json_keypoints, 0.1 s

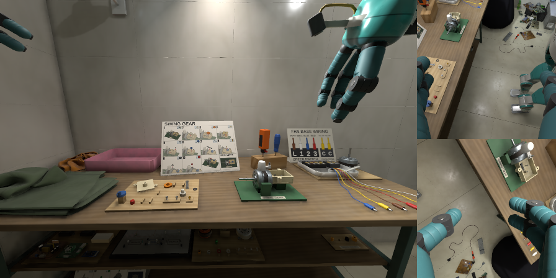R 409 -292 332, 36 -6 -93, 74 -59 32, 57, tips 0 -39 146, 12 34 146, -12 34 146. L 419 229 433, 2 -82 -57, -100 0 -3, 126, tips 0 75 145, 12 -74 147, -12 -74 147. Base. Head -11 11. Camera 199 -18 320, 96 -19 -19, -19 -98 0
{"right": {"points": [365.2, -285.0, 443.9, 380.6, -269.1, 319.9, 437.1, -314.4, 344.8], "thumb": [0.0, -39.3, 145.5], "index": [11.5, 34.4, 146.4], "middle": [-11.5, 34.4, 146.4]}, "left": {"points": [417.0, 327.4, 501.9, 345.9, 229.0, 431.2, 492.0, 229.1, 435.2], "thumb": [0.0, 75.2, 145.4], "index": [11.5, -74.1, 146.5], "middle": [-11.5, -74.1, 146.5]}, "base": [0.0, 0.0, 0.000], "head": [-0.194, 0.194]}

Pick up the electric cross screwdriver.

{"right": {"points": [365.4, -285.0, 444.3, 381.3, -269.4, 320.6, 436.7, -313.6, 344.9], "thumb": [0.0, -38.3, 145.5], "index": [11.5, 38.4, 146.4], "middle": [-11.5, 38.4, 146.4]}, "left": {"points": [417.2, 327.6, 501.8, 346.1, 229.1, 431.2, 492.2, 229.3, 435.2]}, "base": [0.5, -0.6, 0.000]}
